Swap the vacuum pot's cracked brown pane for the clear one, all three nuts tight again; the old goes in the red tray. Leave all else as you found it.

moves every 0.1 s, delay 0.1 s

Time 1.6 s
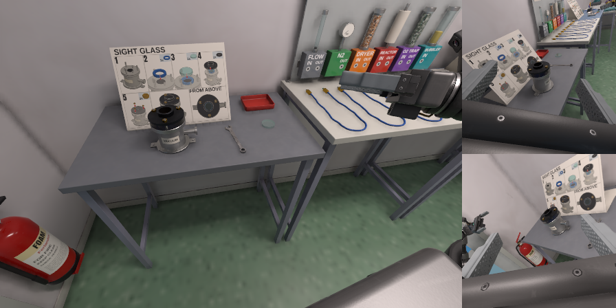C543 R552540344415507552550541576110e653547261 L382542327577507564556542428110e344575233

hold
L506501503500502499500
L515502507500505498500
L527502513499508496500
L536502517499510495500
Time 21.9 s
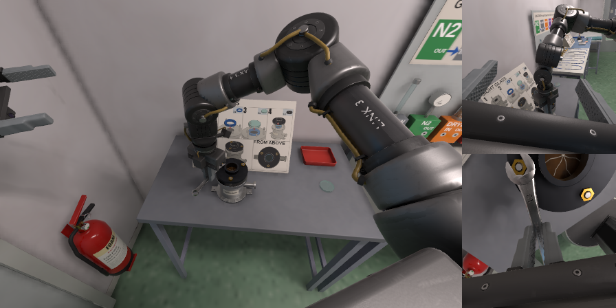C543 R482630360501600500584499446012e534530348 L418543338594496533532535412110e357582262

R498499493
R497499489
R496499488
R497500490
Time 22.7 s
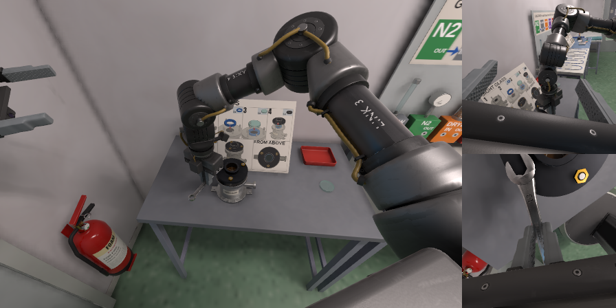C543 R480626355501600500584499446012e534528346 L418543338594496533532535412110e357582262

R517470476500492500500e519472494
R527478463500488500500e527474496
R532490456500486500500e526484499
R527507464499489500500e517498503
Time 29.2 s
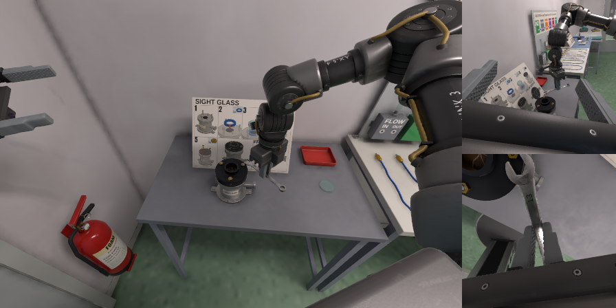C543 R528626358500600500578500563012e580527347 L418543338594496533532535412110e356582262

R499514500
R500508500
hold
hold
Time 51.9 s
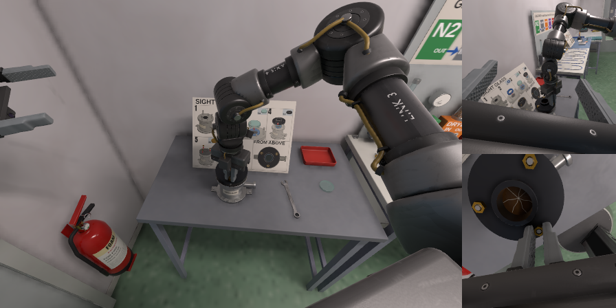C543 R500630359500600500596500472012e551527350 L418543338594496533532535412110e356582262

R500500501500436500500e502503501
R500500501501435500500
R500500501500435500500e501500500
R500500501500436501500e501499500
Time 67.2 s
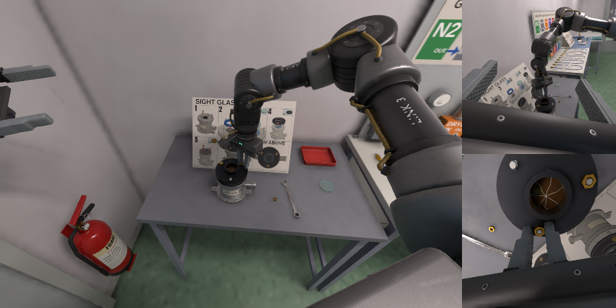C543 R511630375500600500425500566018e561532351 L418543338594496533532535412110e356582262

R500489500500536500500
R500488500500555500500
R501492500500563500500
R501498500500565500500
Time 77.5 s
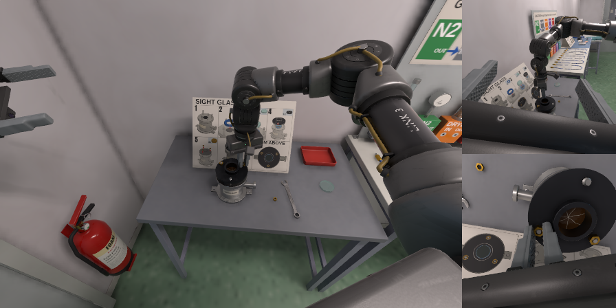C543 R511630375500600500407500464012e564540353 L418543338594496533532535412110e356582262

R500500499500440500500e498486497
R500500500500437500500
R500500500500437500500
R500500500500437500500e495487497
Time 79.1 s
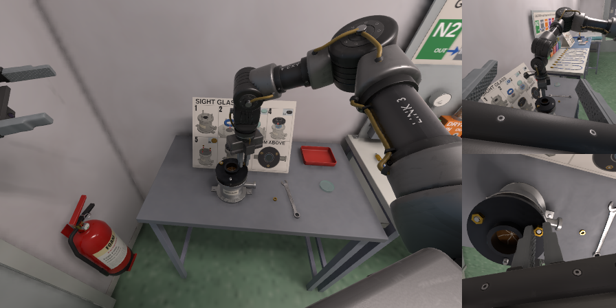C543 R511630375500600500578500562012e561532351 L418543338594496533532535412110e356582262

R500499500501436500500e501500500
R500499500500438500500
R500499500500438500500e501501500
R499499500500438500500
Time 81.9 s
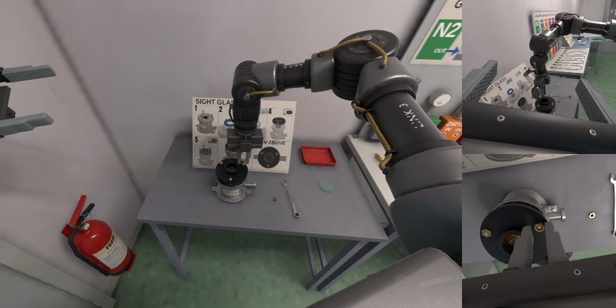C543 R511626375500600500595500467018e564536352 L418543338594496533532535412110e356582262

R500500499500566500500e500500500
R501500500500564500500
R500500500500558500500e500496499
R500501500500548500500
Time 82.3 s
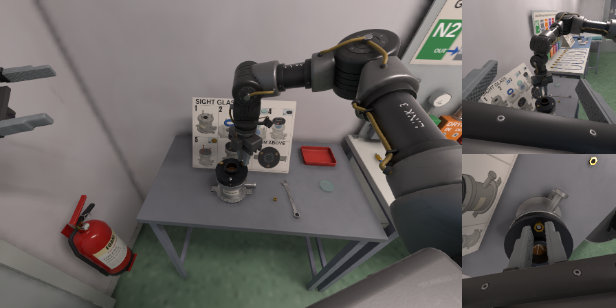C543 R511627375500600500545500411018e564537352 L418543338594496533532535412110e357582262

R499505500500529500500
R500510499
R501509500500502500500
hold
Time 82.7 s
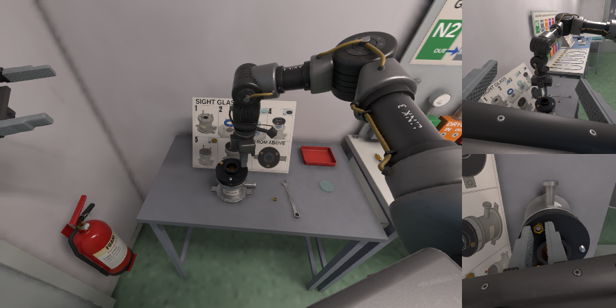C543 R511629375500600500512500401018e564538353 L418543338594496533532535412110e356582262

R500501500
hold
hold
R500500500500500500491
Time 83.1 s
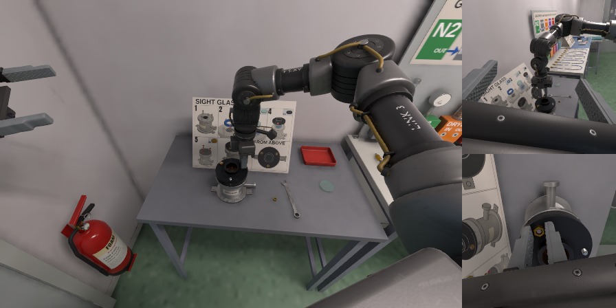C543 R511629375500600500512500401018e564538353 L418543338594496533532535412110e356582262

hold
hold
hold
R500500500500487500500e499494499
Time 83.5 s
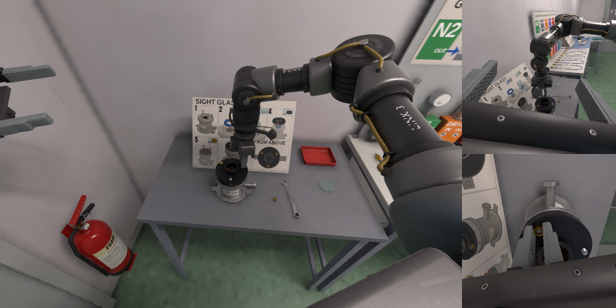C543 R511630375500600500512500401012e564539353 L418543338594496533532535412110e356582262

R500500500500464500500
R500500500500446500500
R500500500500438500500
R500500500500436500500e495485496
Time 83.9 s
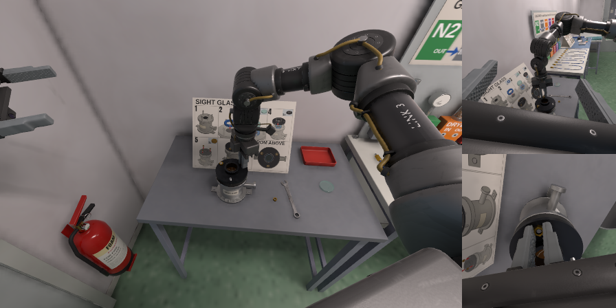C543 R511630375500600500558500419012e562535352 L418543338594496533532535412110e356582262

R500500500500436500500
R500500500500436500500e497493498
R500500500501436500500
R500500500501436500500e501500500
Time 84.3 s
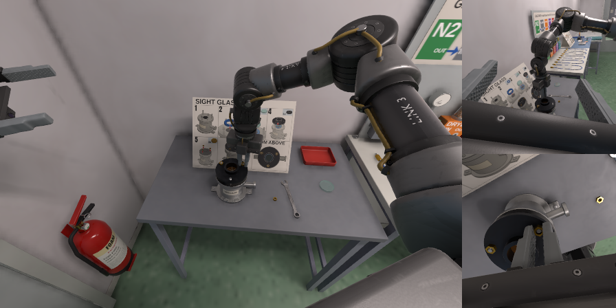C543 R511629375500600500600500492012e561531351 L418543338594496533532535412110e357582262

R500500500501436500500
R500500500500437500500e501503501
R500500500500436500500
R500500500500436500500e501504501
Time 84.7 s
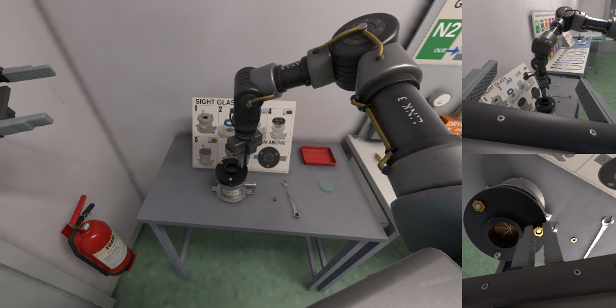C543 R511629375500600500571500571012e561531351 L418543338594496533532535412110e356582262

R499500500500436500500
R499499500500436500500e500500500
R499499500500436500500e500499500
R499498500500436500500e501500500
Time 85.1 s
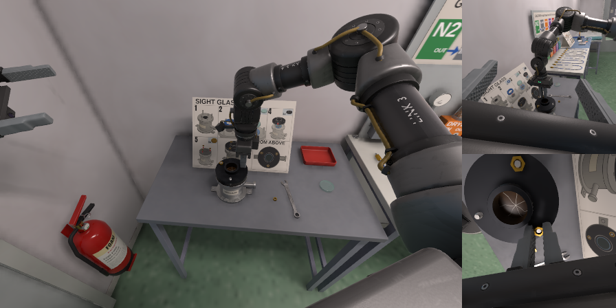C543 R511629375500600500480500598012e561531351 L418543338594496533532535412110e356582262

R499498500500437500500e500500500
R499498500500449500500
R500499499500472500500
hold
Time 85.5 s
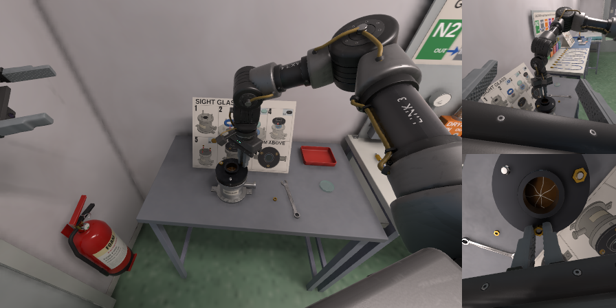C543 R511629375500600500425500567012e560531351 L418543338594496533532535412110e356582262

hold
R500500500
R500498500
R500490500
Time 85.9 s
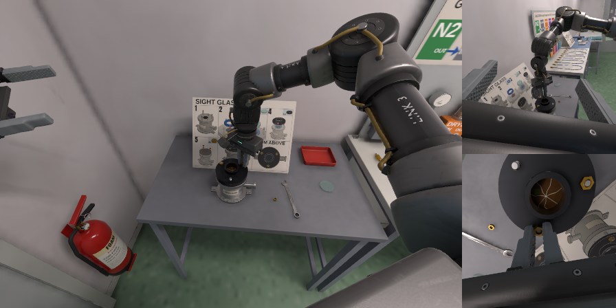C543 R511629375500600500424500564012e561531351 L418543338594496533532535412110e356582262

R502482498500504500500
R512484489500518500500
R523494480500533500500
R529508474500545500500
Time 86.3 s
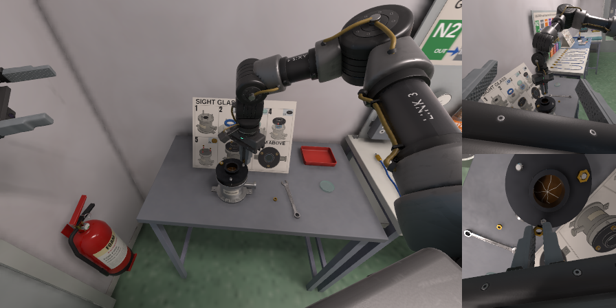C543 R517624370500600500445500584012e567528350 L418543338594496533532535412110e357582262

R530517474500552500500
R528523475500556500500e531518500
R525524478500556500500e527520500
R522526479499556500500e523521500
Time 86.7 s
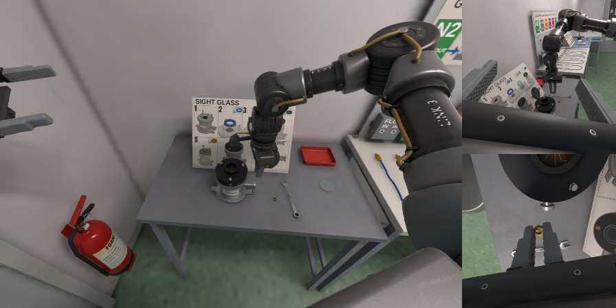C543 R526632362500600501507499600012e579535350 L418543338594496533532535412110e356582262

R521527480499556500500e521523500
R520529482500556500500e519523499
R519531483500555500500e517525499
R518535484500555500500e516529499
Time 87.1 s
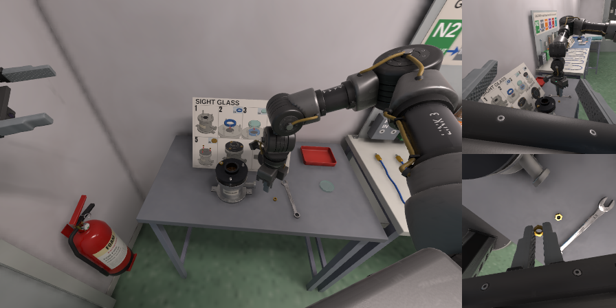C543 R534642354500600500574500567012e587544350 L418542338594496533532535412110e356581262

R516537485500554500500e514531499
R512538489500546500500e507528500
R507533493500535500500e503525500
R503525497500521500500e500519500
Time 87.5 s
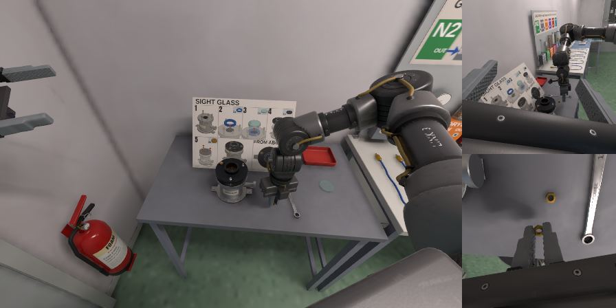C543 R539658350500600500599500511012e590556349 L418543338594496533532535412110e356582262

R501517499500510500500e500514500
R500508500e501506500
R500503499500500500512e500503500
Re501500500
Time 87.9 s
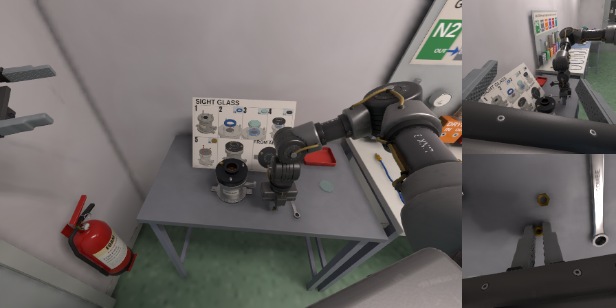C543 R539662350500600500600500502012e590560350 L418543338594496533532535412110e356582262

R500500500
hold
hold
hold
R500489500500504500500
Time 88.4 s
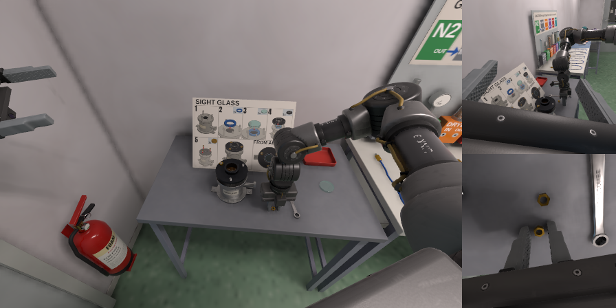C543 R539662350500600500600500503024e590560349 L418543338594496533532535412110e356582262

R498476501500510500500
R492461505500523500500
R485453508500536500500e493469501
R477450513500548500500e485467502
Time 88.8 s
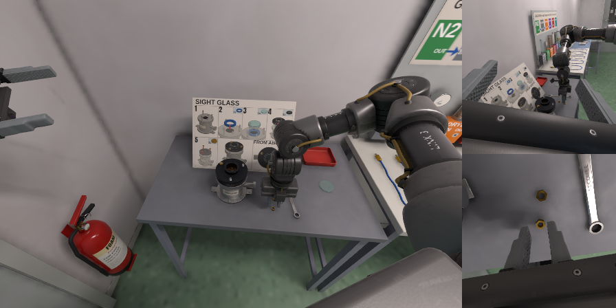C543 R537652351500600500598500482024e590552349 L418543338594496533532535412110e356582262

R471453516500554500500e478472504
R467459519500556500500e471471504
R465464520499557500500e465468503
R463469520499557500500e462471502
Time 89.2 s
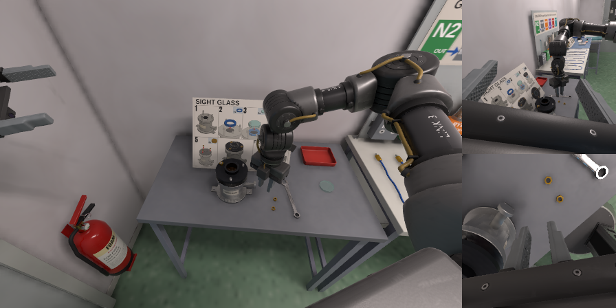C543 R526634357500600501561501421024e580539351 L418543338594496533532535412110e356582262

R461470521500557500500e460475501
R459473523500557500500e458483501
R456476525500557500500e454482498
R452481527500556500500e448490498
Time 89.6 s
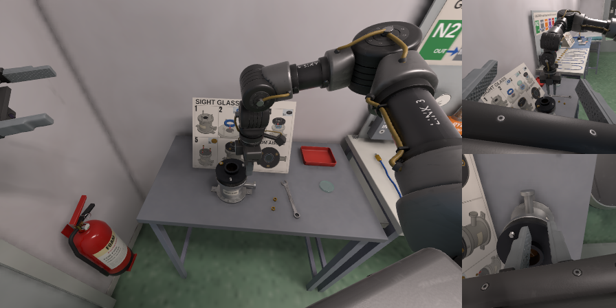C543 R508621367500600500479500402024e563531351 L418543338594496533532535412110e356582262

R451487528500552500500e444494496
R460503522500539500500e454504497
R473517515501526500500e467512499
R488526507501513500500e484517502
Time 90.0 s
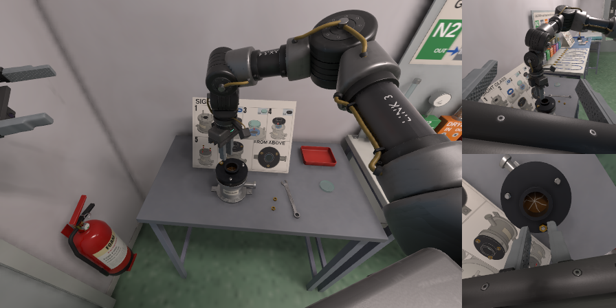C543 R493621376500600500430500429024e545531350 L418543338594496533532535412110e357582262

R497526503
R501521501
R501516500
R500508499
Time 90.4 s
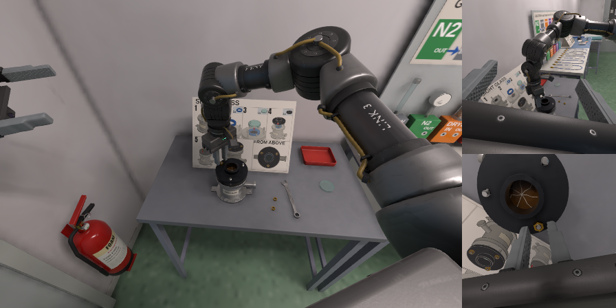C543 R491629377500600500427500432024e542537351 L418543338594496533532535412110e356582262

hold
hold
R501500500
hold
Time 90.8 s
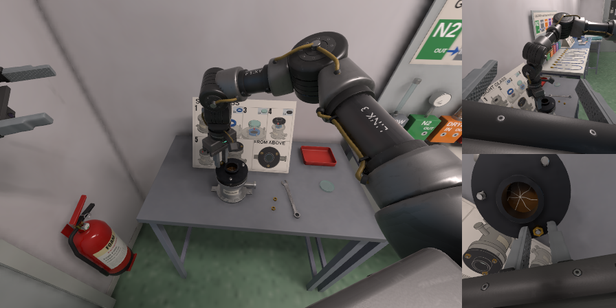C543 R491630377500600500427500432024e542538351 L418543338594496533532535412110e356582262

hold
R500500500500500500476
hold
hold
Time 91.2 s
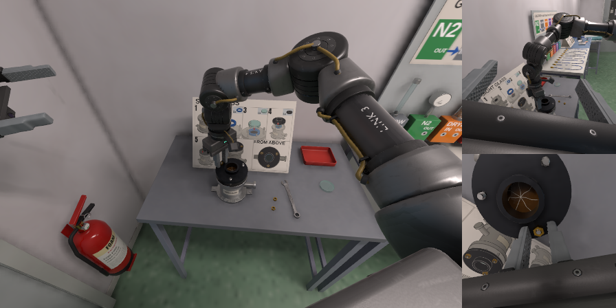C543 R491630377500600500427500432014e543538351 L418543338594496533532535412110e357582262

hold
R500500500500496500500
R500500500500476500500
R500500500500454500500
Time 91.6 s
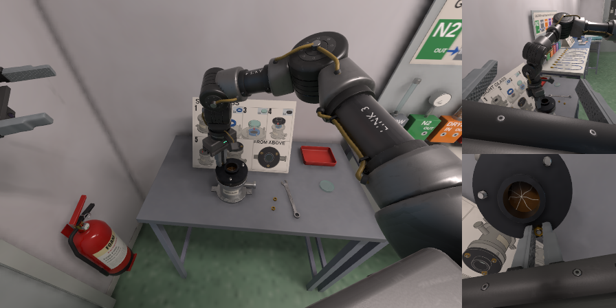C543 R491630377500600500435500424012e542537351 L418543338594496533532535412110e356582262

R500500500500440500500e495487496
R500500500500438500500
R500500500500436500500e497493498
R500500500500437500500e500500500
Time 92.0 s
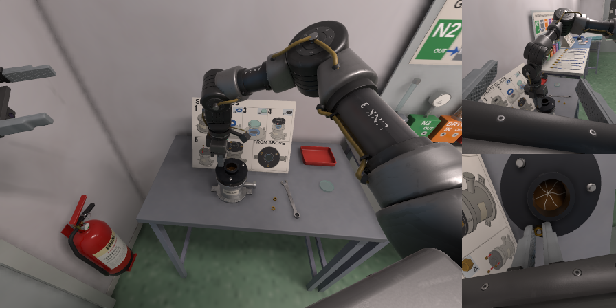C543 R491630377500600500523500403012e541533350 L418543338594496533532535412110e357582262

R500500500500437500500e501503501
R500500500500437500500
R500500500500437500500e500500500
R500500500501437500500e499500500
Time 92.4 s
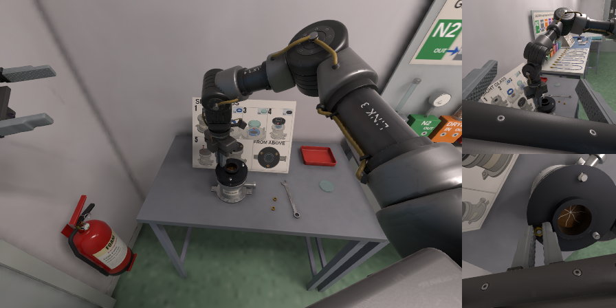C543 R491630377500600500588500453012e541533350 L418543338594496533532535412110e356582262

R500500500501437500500e500500500
R500500500500437500500e500500500
R500500500500437500500e500500500
R500500500500436500500e500500500
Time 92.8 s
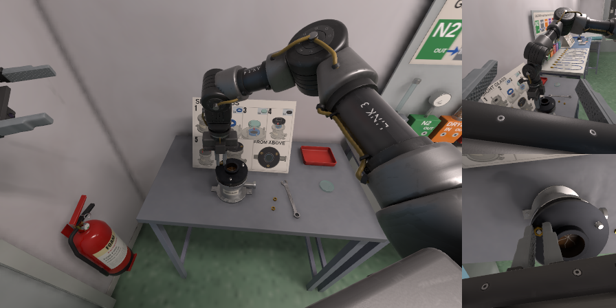C543 R491630377500600500593500537012e541533350 L418543338594496533532535412110e356582262

R500500500500437500500e501501500
R500500500500437500500e501500500
R500500500500437500500e500500500
R500500500500437500500e502502501
